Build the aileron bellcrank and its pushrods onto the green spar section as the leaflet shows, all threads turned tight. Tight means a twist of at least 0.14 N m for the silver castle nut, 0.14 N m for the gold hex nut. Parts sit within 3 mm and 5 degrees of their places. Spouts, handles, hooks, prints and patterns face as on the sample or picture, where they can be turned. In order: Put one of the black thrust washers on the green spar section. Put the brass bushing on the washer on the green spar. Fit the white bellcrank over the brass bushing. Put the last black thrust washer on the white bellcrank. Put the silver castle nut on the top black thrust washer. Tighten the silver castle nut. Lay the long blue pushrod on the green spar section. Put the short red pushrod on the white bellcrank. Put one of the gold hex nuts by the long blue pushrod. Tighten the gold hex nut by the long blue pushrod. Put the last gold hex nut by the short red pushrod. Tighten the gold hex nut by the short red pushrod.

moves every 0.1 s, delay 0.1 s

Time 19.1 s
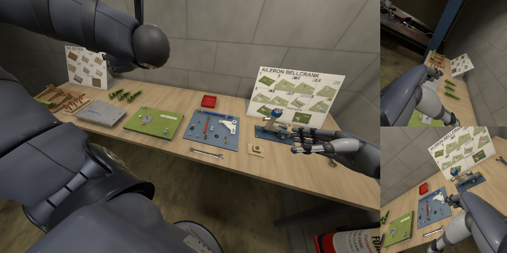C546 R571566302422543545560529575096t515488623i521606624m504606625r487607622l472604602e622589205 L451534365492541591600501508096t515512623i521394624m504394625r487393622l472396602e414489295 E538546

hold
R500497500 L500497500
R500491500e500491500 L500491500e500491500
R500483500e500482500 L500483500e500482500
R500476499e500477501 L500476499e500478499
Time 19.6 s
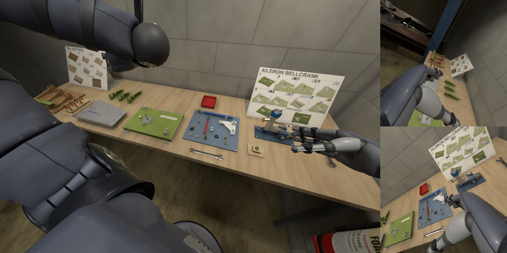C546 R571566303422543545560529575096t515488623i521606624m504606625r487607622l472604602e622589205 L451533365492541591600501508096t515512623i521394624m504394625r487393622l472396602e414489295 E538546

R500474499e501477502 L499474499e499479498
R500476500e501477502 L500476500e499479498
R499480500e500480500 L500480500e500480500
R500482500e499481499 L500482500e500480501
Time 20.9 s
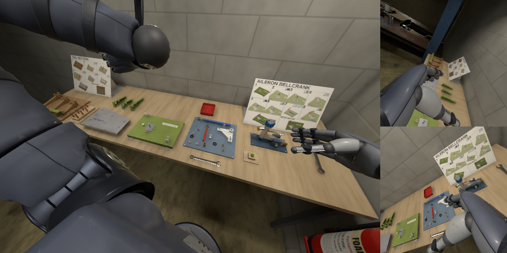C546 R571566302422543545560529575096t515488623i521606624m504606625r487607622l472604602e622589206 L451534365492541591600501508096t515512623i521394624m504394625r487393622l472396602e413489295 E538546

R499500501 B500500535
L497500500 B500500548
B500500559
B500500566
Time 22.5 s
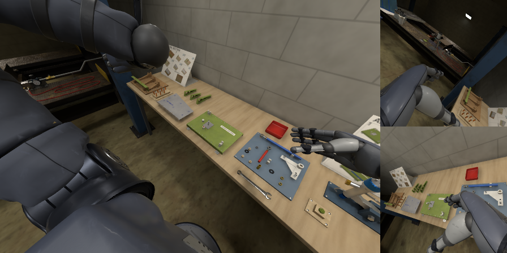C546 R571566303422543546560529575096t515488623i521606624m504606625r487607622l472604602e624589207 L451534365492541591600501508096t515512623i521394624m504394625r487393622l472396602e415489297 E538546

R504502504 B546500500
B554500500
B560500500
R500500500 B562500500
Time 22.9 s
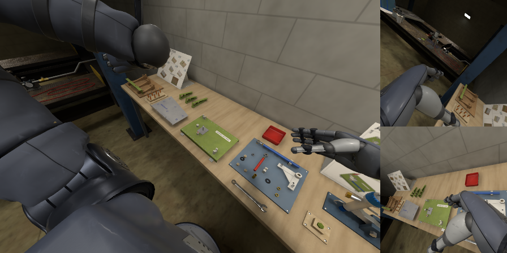C547 R571566302422543545560529575096t515488623i521606624m504606625r487607622l472604602e624589207 L451534365492541591600501508096t515512623i521394624m504394625r487393622l472396602e416489298 E538546

B560500501
B555500501
B546500501
B535500500
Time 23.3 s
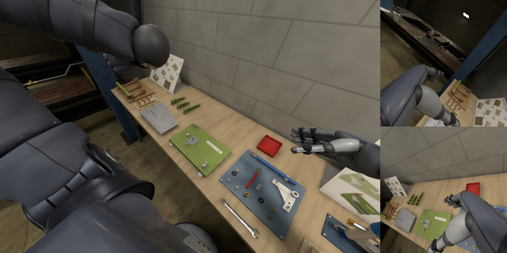C547 R571566302422543545560530575096t515488623i521606624m504606625r487607622l472604602e623589206 L451534364492541591600501508096t515512623i521394624m504394625r487393622l472396602e414489296 E538546

B522500500
hold
hold
hold
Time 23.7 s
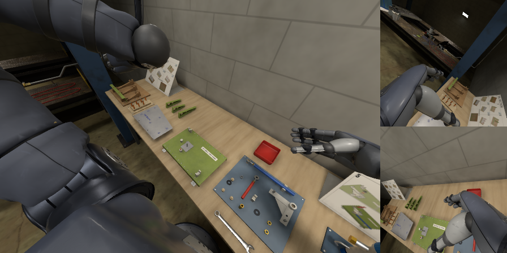C547 R571567302422543545560530575096t515488623i521606624m504606625r487607622l472604602e621589204 L451534364492541591600501508096t515512623i521394624m504394625r487393622l472396602e413489294 E538546

hold
hold
hold
E490505
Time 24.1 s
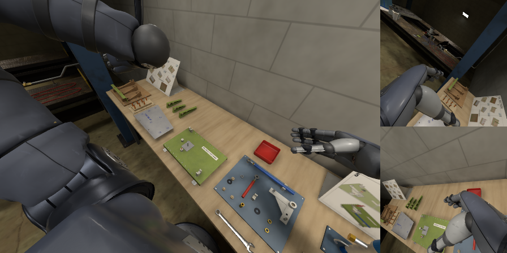C546 R571566302422543545560529575096t515488623i521606624m504606625r487607622l472604602e622589205 L451534365492541591600501508096t515512623i521394624m504394625r487393622l472396602e414489295 E538546

E465515
E437527
E420534
E426532
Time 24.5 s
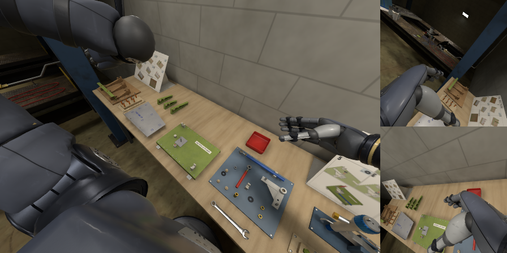C550 R559565314416543532547529583096t515488623i521606624m504606625r487607622l472604602e625588226 L430533356478541589597501524096t515512623i521394624m504394625r487393622l472396602e405488282 E529550

E451522
hold
hold
hold
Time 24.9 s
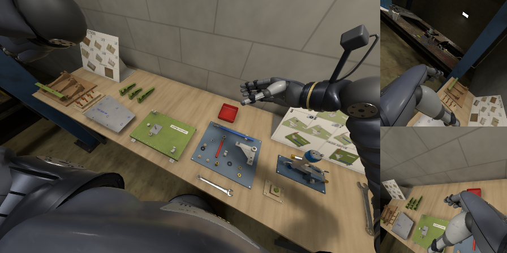C556 R540563325411543514528529591096t515488623i521606624m504606625r487607622l472604602e623586253 L406531340460541582590501544096t515512623i521394624m504394625r487393622l472396602e396486261 E517556

hold
hold
hold
hold
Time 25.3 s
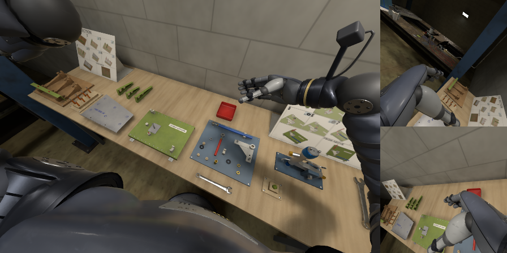C556 R539563326411543513528529591096t515488623i521606624m504606625r487607622l472604602e623586254 L405531339459541582590501544096t515512623i521394624m504394625r487393622l472396602e396486261 E517556

Li499500500m500508500r500503501
Li497500500m500530494r500525500l501510505
Li495500500m501553474r501555484l504540505
Li495500500m502552453r502559458l507562484
Lm502531457r502539446l506553457
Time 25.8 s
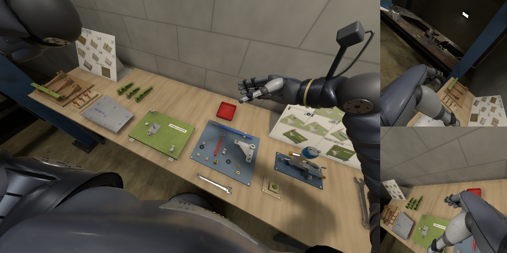C556 R539563326411543513528529591096t515488623i521606624m504606625r487607622l472604602e623586254 L405531339459541582590501544081t515512623i517395624m505437611r488435615l474422610e396486261 E517556

Lm501510474l503525454
Ll500503474
Ll500499491
Lr500500499l500499497
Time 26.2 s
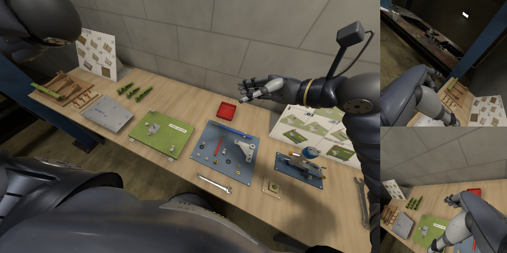C556 R539563326411543513528529591096t515488623i521606624m504606625r487607622l472604602e623586254 L405531339459541582590501544072t515512623i515395624m506456575r490460567l478461563e396486261 E517556

Ll501500498
Lt500496501i500509502l501500498
R501500500 L500499500t500488501i500517499
R502500500 L500498500t500489501i500516497
R504500500500501500500 Lt500488499i500512490
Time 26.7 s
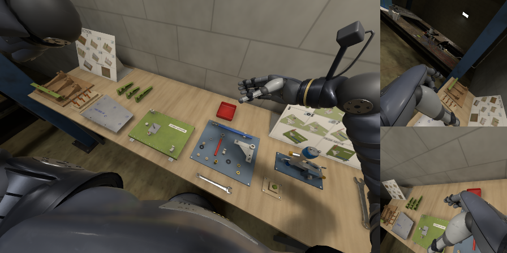C556 R540563326411543513528529591096t515488623i521606624m504606625r487607622l472604602e623586254 L405531339459541582590501544057t515505624i515408625m506456575r490460567l479461560e396486261 E517556

R506500500500502500500 Lt500490494i501512484
R509500501500503500500 Lt500488487i501511487
R511499501500503500500 Lt500488484i501510492
R513499501500503500500 Lt501489487i500503498
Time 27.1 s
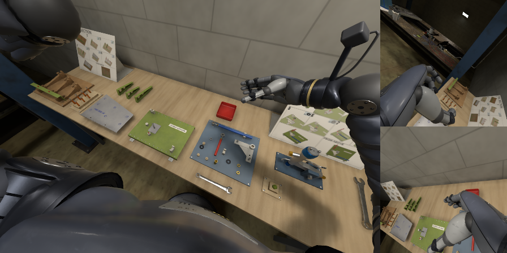C556 R543563326411543516531529590096t515488623i521606624m504606625r487607622l472604602e624585251 L405530339459541582590501544034t516490616i516424608m506456575r490460567l479461559e396486260 E517556

R514500501500504500500 Lt500493495i500501500
R516501501500505500500 Li501505499m500500498r500500499
R518500500500505500500 Lt500498499i500503500m500500499
R520499500500505500500 Lt501496498i501504499
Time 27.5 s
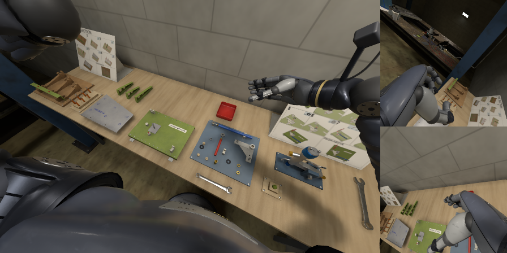C556 R549563327413543522536529588096t515488623i521606624m504606625r487607622l472604602e627584246 L405530339459541582590501544024t516481608i517428607m506456574r490460566l479461559e396486260 E517556

R521500499500506500500 Lt501489496i501509497m500500497r500500497l500500498
R523500499500507500500 Lt500500499i500501500m500500501r501500500l500500501
R524500499500507500500 Lt500496499i500503499m500500499r500500499l500500499
R526500498500507500500 Lt500504502i499494502m500500502r500500502l500500501
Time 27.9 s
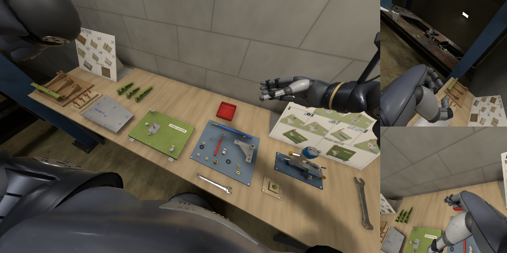C556 R559563327415543530545529585096t515488623i521606624m504606625r487607622l472604602e630582238 L405530339459541582590501544015t517475605i517433606m506457573r490460565l479461559e396486260 E517556

R527500497500507500500
R527500496500508500500 Lt500503501r500500501
R527500495500508500500
R528500494500508500500
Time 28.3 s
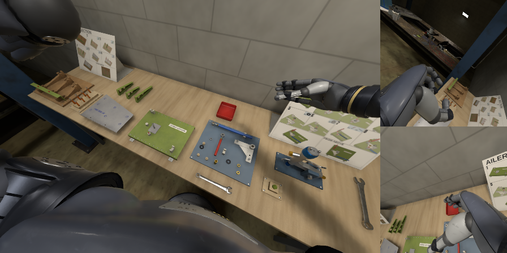C556 R571563326419543539554529579096t515488623i521606624m504606625r487607622l472604602e633579228 L405530339459541582590501544020t517478606i517429608m506456574r490460566l478461559e396486260 E517556

R529500493500508500500
R529500492500508500500e504488472
R528500492500508500500
R528500491500509500500
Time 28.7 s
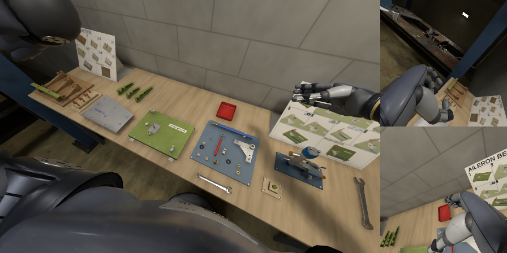C556 R583563323424543549563529572096t515488623i521606624m504606625r487607622l472604602e635573216 L405530339459541582590501544020t517478606i517429608m506456574r490460566l478461559e396486260 E517556

R528500490500509500500
R526500489500508500500e498493475
R525500488500507500500e494510483
R525500488500507500500e491522489
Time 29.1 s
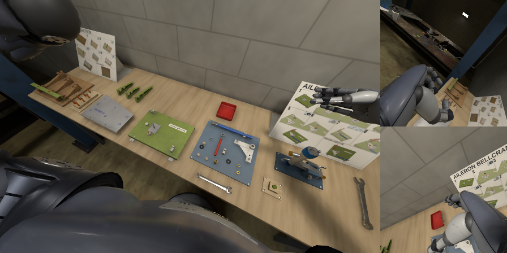C556 R595563319431543558571529564096t515488623i521606624m504606625r487607622l472604602e635570205 L405530339459541582590501544020t517478606i517429608m506456574r490460566l478461559e396486261 E517556

R525500488500508500500
R524500488500508500500 L500500500
R521500488500507500500
R520500488500507499500
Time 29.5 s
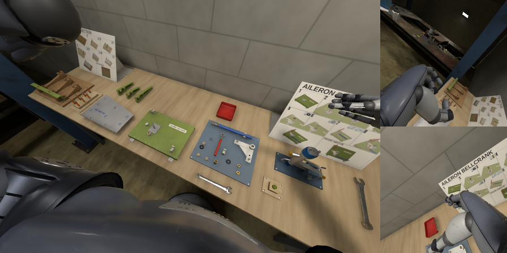C556 R606563314437543565578530555096t515488623i521606624m504606625r487607622l472604602e630580202 L405531339459541582590501544020t517478606i517429608m506456574r490460566l478461559e396486260 E517556

R518500488500506499500
R516500488500505500500
R515500489500505500500
R514500490499505500500
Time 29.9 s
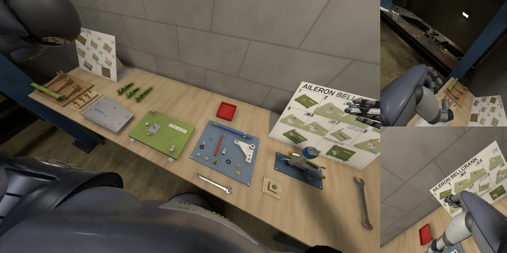C556 R614563309443543570582529548096t515488623i521606624m504606625r487607622l472604602e627586199 L405531339459541582590501544020t517478606i517429608m506456574r490460566l478461559e396486261 E517556

R512500491500505500500
R510500492500504500500
R509500493500503500500
R507500495500502500500
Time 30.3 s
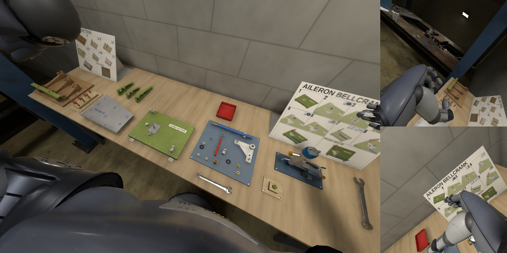C556 R620563306448543574586529543096t515488623i521606624m504606625r487607622l472604602e625589198 L405531339459541582590501544020t517478606i517429608m506456574r490460566l478461559e396486261 E517556

R505500496500502500500
R503500497
R502500498500501500500
hold
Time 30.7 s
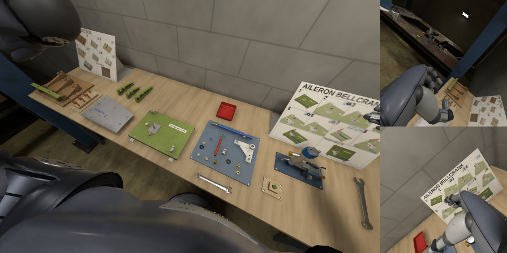C556 R622563304450543575586529541096t515488623i521606624m504606625r487607622l472604602e624590197 L405531339459541582590501544020t517478606i517429608m506456574r490460566l478461559e396486261 E517556

hold
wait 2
L500503500500500498500
L501508502499501496500
L502513503498502493500e495505501
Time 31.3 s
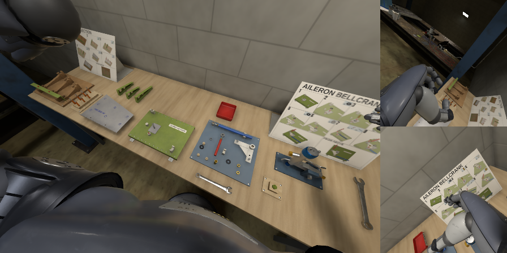C556 R622563304450543575587529540096t515488623i521606624m504606625r487607622l472604602e624590197 L405531339460542582590499544020t517478606i517429608m506456574r490460566l478461559e395487261 E517556

L503519504498503489500e494506500
L506524505497503486500e491509501
L509529506497504483500e488512503
L513533506496504479500e485515504
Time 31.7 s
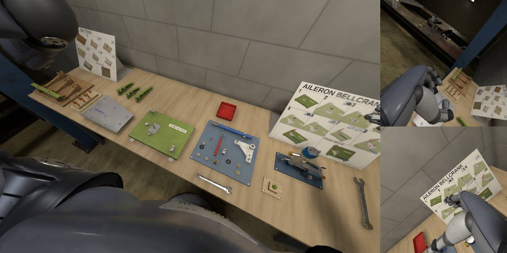C556 R622563304450543575587529540096t515488623i521606624m504606625r487607622l472604602e624590197 L408540341471551581590486541020t517478606i517429608m506456574r490460566l478461559e391490262 E517556

L517536505496505475500e484517503
L523537505496505472500e483519503
L530538504496505470500e483522505
L537536503496504467500e482525506
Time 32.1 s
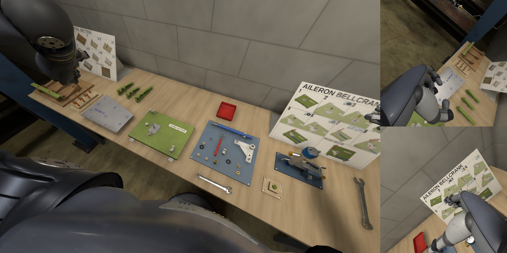C556 R622563304450543575587529540096t515488623i521606624m504606625r487607622l472604602e624590197 L417557344498561580581454537020t517478606i517429608m506456574r490460566l478461559e384498264 E517556

L543533503496503463500e481528507
L549527502496503460500e481530507
L554520501496502458500e482533508
L558511501496500455500e483536510
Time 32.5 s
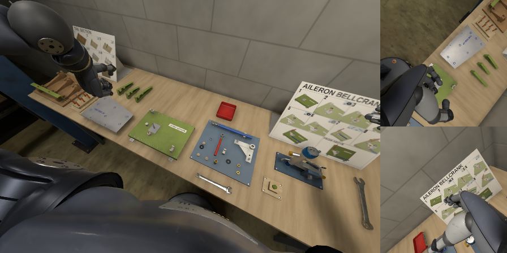C556 R622563304450543575587529540096t515488623i521606624m504606625r487607622l472604602e624590197 L438570345535555576546420537020t517478606i517429608m506456574r490460566l478461559e377511267 E517556

L560501502495499453500e484539511
L559490503494497451500e486541512
L555480505492495450500e488544514
L548472508491493449500e491546515
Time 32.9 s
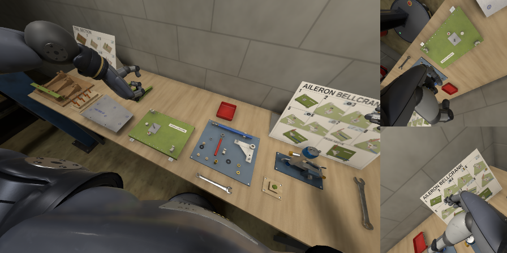C556 R622563304450543575587529540096t515488623i521606624m504606625r487607622l472604602e624590197 L465567346561526575482412544020t517478606i517429608m506456574r490460566l478461559e371527273 E517556

L540466511490491449500e495546516
L531462516488490449500e498545517
L521463520485488450500e502546519
L511467525483487451500e506547520
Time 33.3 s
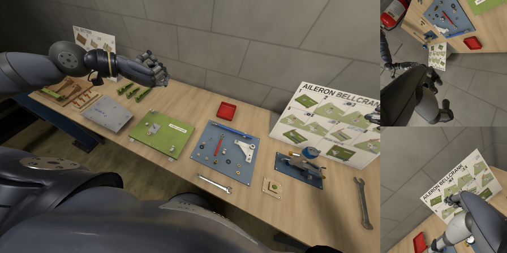C556 R622563304450543575587529540096t515488623i521606624m504606625r487607622l472604602e624590197 L480552352556493583423457548020t517478606i517429608m506456574r490460566l478461559e370546280 E517556

L504473529481486453500e511547522
L497483532477485455500e513546521
R500500500 L494493532475485457500e518544522
L493507532473484461500e520542521
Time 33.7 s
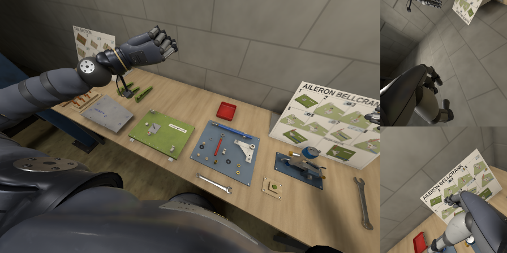C556 R622563304450543575587529540096t515488623i521606624m504606625r487607622l472604602e624590197 L479542365529491595410531531020t517478606i517429608m506456574r490460566l478461559e375565289 E517556

L494519530472485465500e523540520
L498530525470486468500e525537519
L503539520468486472500e528534520
L509545513467487476500e531531520
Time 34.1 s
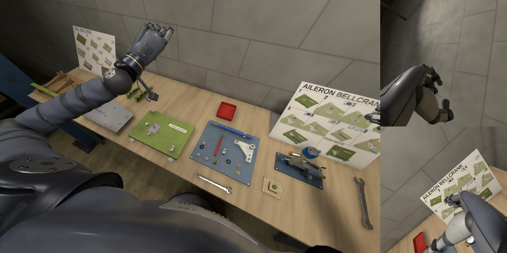C556 R622563304450543575587529540096t515488623i521606624m504606625r487607622l472604602e624590197 L477553377511524596436576488020t517478606i517429608m506456574r490460566l478461559e386581297 E517556

L514549505468489481500e531528517
L519551497468490485500e531526516
L522551489468492488500e532522515
L524548482470493491500e532519514
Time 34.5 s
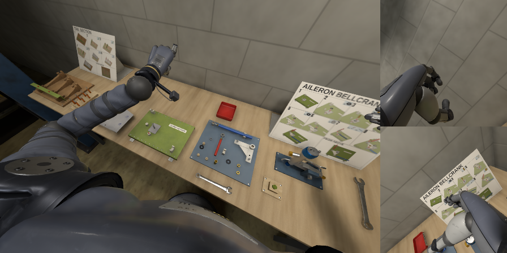C556 R622563304450543575587529540096t515488623i521606624m504606625r487607622l472604602e624590197 L483576377509564576464573443020t517478606i517429608m506456574r490460566l478461559e399592304 E517556

L525544477472494494500e531517513
L525540473473496497500e531514512
L524535470475498500500e530512510
L522529469477499502500e529510509
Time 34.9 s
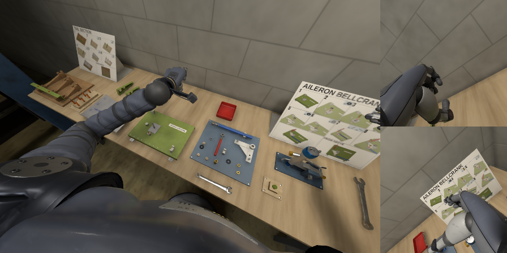C556 R622563304450543575587529540096t515488623i521606624m504606625r487607622l472604602e624590197 L494595366511589545474546415020t517478606i517429608m506456574r490460566l478461559e412598309 E517556

L519525468480499503500e526508508
L516520469482499503500e524507506
L513516472485500504500e521506505
L510513475487501504500e519504504
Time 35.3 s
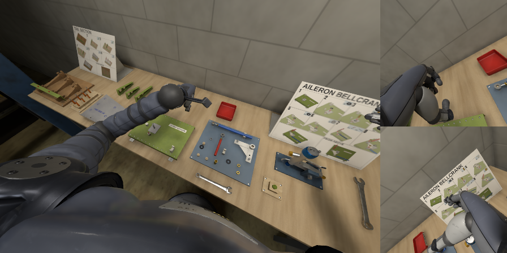C556 R622563304450543575587529540096t515488623i521606624m504606625r487607622l472604602e624590197 L502606351507598518474519405020t517478606i517429608m506456574r490460566l478461559e422602312 E517556

L508509478489501504500e516503504
L506506482492501504500e513502503
L505505486494501503500e510501502
L503503490496501502500
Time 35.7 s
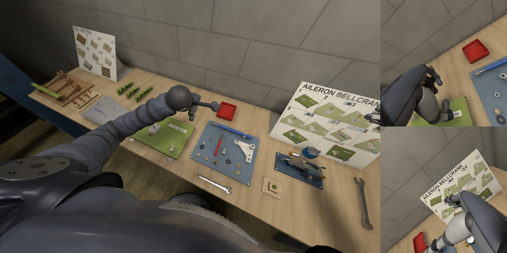C556 R622563304450543575587529540096t515488623i521606624m504606625r487607622l472604602e624590197 L505610342501600503472503404020t517478606i517429608m506456574r490460566l478461559e428603313 E517556

L501501495498500501500
L500500498499500500500
hold
hold
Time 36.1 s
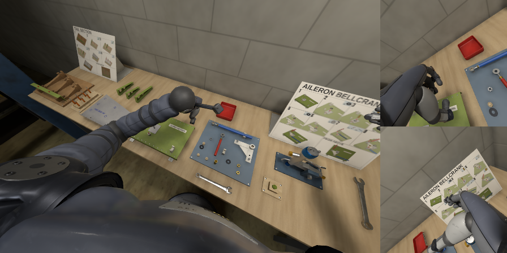C556 R622563304450543575587529540096t515488623i521606624m504606625r487607622l472604602e624590197 L506611340500600500472500404020t517478606i517429608m506456574r490460566l478461559e429603313 E517556

L500501500
L501503498500497500500
L502506495500494500500
L504511491500490500500
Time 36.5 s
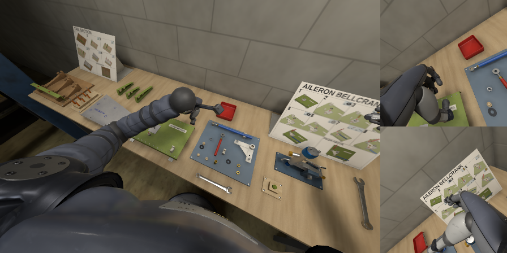C556 R622563304450543575587529540096t515488623i521606624m504606625r487607622l472604602e624590197 L506612339500600500476500403020t517478606i517429608m506456574r490460566l478461559e430604312 E517556

L506517488500486500500
L508520487500484500500e511499505
L508522485500483500500e503470527
L506523487500481500500e504452539
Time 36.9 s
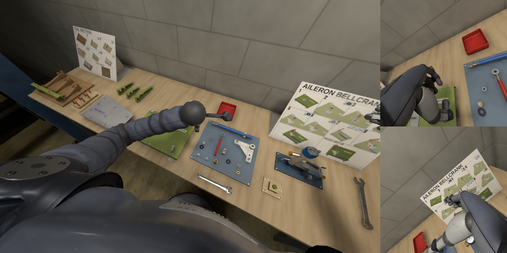C556 R622563304450543575587529540096t515488623i521606624m504606625r487607622l472604602e624590197 L510620333500600500498500400020t517478606i517429608m506456574r490460566l478461559e434601316 E517556

L505524488499481500500e513452535
L505524488499481500500e521461526
L506524487499481500500e527471517
L506524487499481500500e529481511
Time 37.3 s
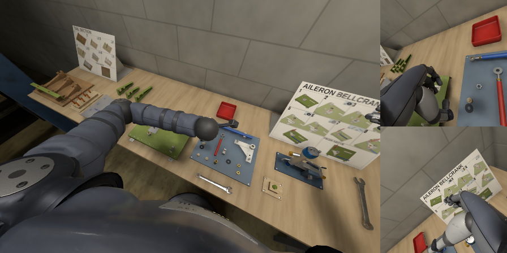C556 R622563304450543575587529540096t515488623i521606624m504606625r487607622l472604602e624590197 L512631327500600500526500403020t517478606i517429608m506456574r490460566l478461559e442585327 E517556

L505524488500481500500e529489506
L504522490500483500500e525495502
L504519492500485500500e520500499
L503514493499489500500e514503498
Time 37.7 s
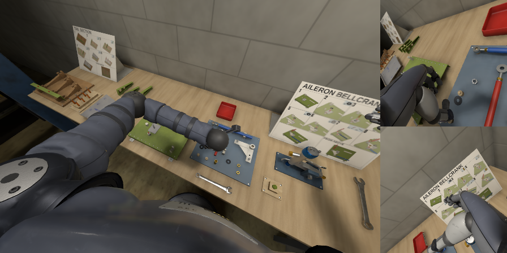C556 R622563304450543575587529540096t515488623i521606624m504606625r487607622l472604602e624590197 L514640323500600501550500413020t517478606i517429608m506456574r490460566l478461559e453582329 E517556

L502510495499493500500e509503498
L501505498500496500500e505501499
hold
hold
